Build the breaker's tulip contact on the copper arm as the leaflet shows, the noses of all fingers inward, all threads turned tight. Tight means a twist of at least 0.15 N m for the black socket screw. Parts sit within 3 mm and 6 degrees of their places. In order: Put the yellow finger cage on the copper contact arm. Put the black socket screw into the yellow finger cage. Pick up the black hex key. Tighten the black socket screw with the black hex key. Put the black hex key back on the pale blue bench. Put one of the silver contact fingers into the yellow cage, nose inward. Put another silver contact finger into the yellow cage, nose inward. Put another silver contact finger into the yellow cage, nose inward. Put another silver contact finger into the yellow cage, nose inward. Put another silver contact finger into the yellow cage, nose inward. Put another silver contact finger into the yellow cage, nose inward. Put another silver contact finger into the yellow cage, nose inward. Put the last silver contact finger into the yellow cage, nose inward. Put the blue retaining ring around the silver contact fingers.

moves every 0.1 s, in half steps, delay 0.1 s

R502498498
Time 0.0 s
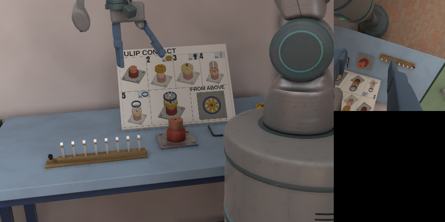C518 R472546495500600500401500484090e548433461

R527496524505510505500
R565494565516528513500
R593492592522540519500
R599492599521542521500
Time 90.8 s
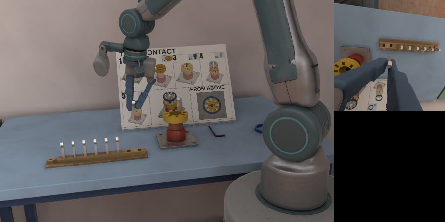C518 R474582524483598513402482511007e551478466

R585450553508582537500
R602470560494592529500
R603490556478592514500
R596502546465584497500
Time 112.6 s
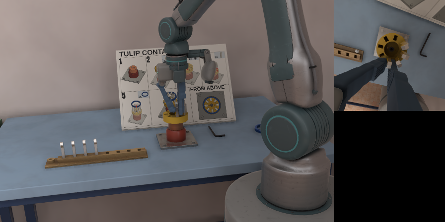C518 R508593533500600502599500514016e558477470

hold
hold
hold
hold
R504476499500500500503
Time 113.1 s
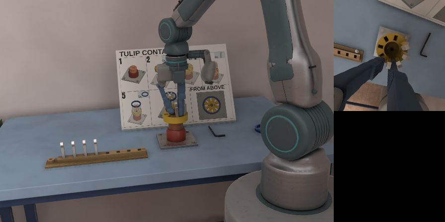C518 R508593533500600501599500514014e557477470

R504452499500502500500
R499436496502508502500
R487434494505520507500
R465454492510548517500
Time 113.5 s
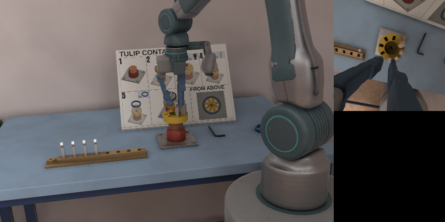C518 R508585533500600502599500511017e560476466

R443478488514574529500
R433492485514586537500
R432492482508588541500
R432494481499588540500
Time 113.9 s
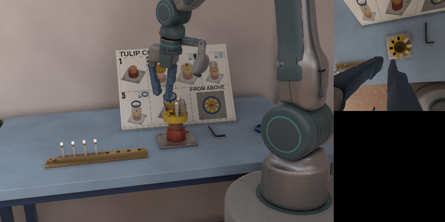C518 R496579531485598515592520465017e565475459

R430496483492588540500
R429500481484590539500
R426502478475592537500
R426506477470594532500
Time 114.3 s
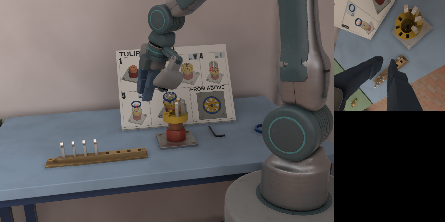C518 R481578527471592526541537416017e565475457

R425510476463594527500
R428514475460594519500
R434516475460592512500
R437518476460590503500
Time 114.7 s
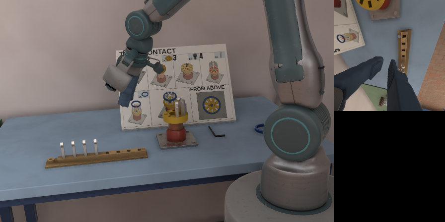C518 R465581523471593524469514406017e555477462

R441518475460586495500
R443520476464586487500
R446524477470584482500
R454536479476572481500
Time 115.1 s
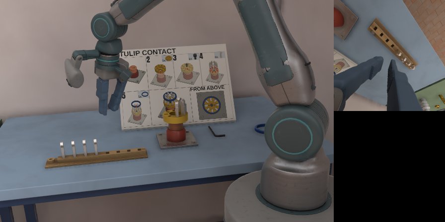C518 R451585518486598511417494445017e537483470

R466548484483556484500
R484564491490532493500
R497576495496510499500
R504572499
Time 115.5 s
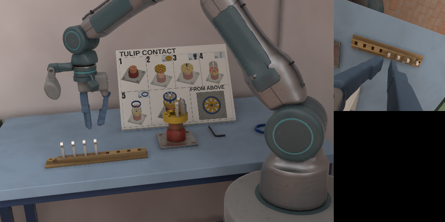C518 R443597515500600500401500485017e521492476

R504558499
R504538499
R506520499
R504506501
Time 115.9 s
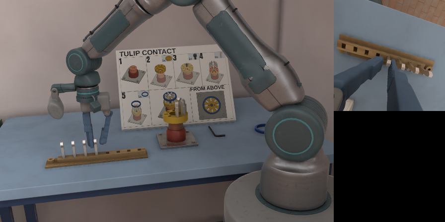C518 R443610515500600499401500485017e516496478

hold
hold
hold
R502496498500500500483
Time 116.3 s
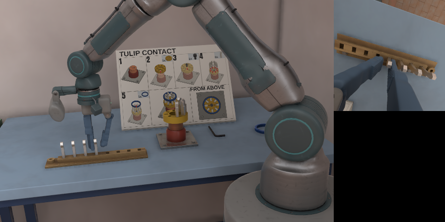C518 R443611515500600500401500485017e516496479

hold
hold
hold
hold
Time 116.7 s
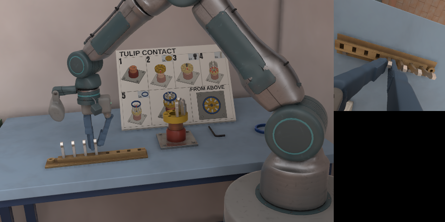C518 R443611515500600500401500485007e516496479

hold
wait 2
R502480498
R502458498
R504418499502500500500
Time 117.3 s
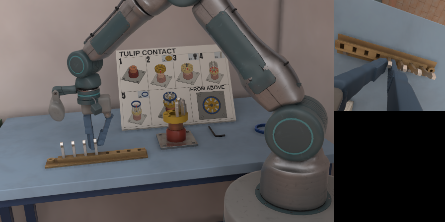C518 R443610515500600499401500485007e517496478

R508390501504494503500
R525392510510470514500
R544414517521446522500
R556426523531432524500
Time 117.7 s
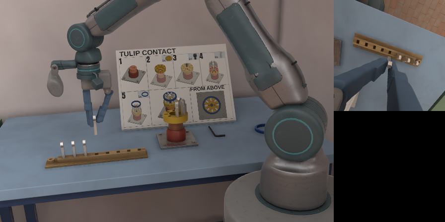C518 R445591516495600503403496475007e527488474

R561434525537426521500
R567446527540422513500
R571456527541418504500
R578470529540412491500
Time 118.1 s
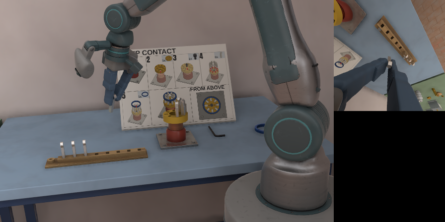C518 R459577521473594520432496427007e551477464

R584484528537408480500
R587496527529408470500
R585500524522410463500
R580504522508416459500
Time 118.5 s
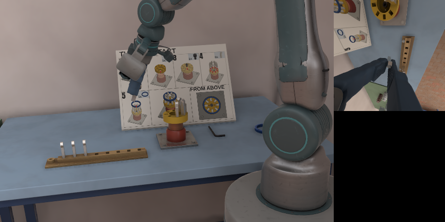C518 R476573528469592525494524403007e564475457

R576504517498420456500
R575506518487422455500
R572508516481426458500
R553524511484444469500
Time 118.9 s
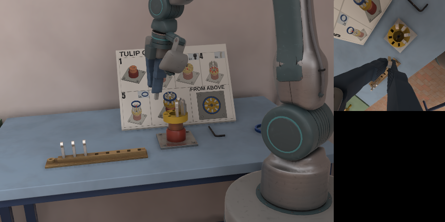C518 R495574533490599508563512424007e561476464

R531540503491468483500
R514550498496486493500
R506552498
R502538499
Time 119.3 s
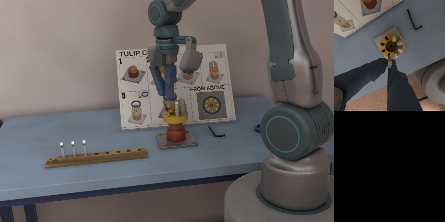C518 R501584534500600500579500439007e556478470

R502518499
R502504499
hold
hold
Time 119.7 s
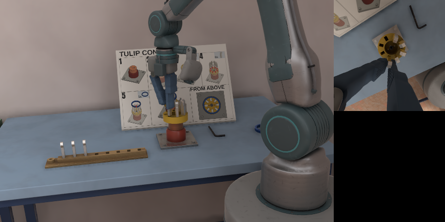C518 R501588534500600500579500439007e555478471

hold
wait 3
R502498499502500499500
R502500499502498499500
R500502497502498499500
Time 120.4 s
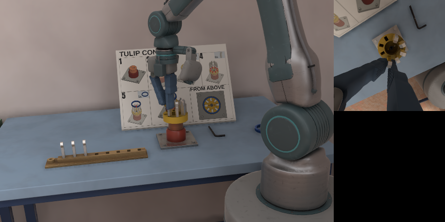C518 R500588534501600500579500439007e555478471

R503504498
R503508498
R503514498
R500514497
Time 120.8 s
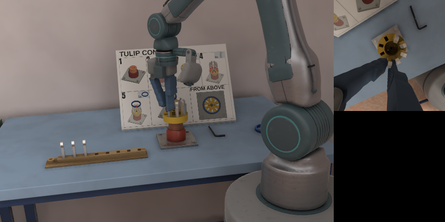C518 R501590534501600501580500440007e554478471

R500510497
R500506497
R500502497
hold
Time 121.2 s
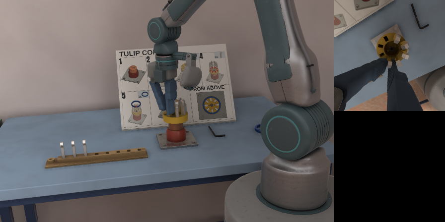C518 R500593534501600501580500440007e553478472

hold
R500500497498500501510
R500500497498500501507
hold
R502498499500500500500
hold
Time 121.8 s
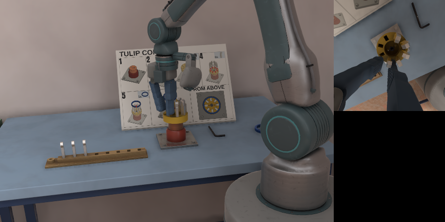C518 R500593534501600500580499440014e553479473

hold
hold
hold
R503474498500500500503
R503450498501502502500
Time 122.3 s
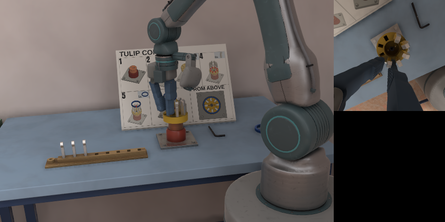C518 R500593534501600500580499439014e553479473

R496434495504508505500
R481436492507520509500
R451456488513546523500
R428480481518570535500
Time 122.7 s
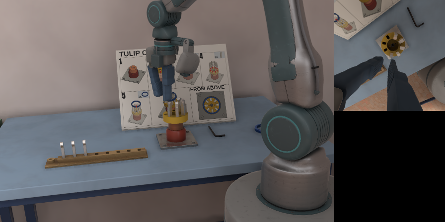C518 R497580533496600505572507431017e558477467

R416490478514580543500
R415492477506580546500
R412496474495584545500
R408502472484588541500
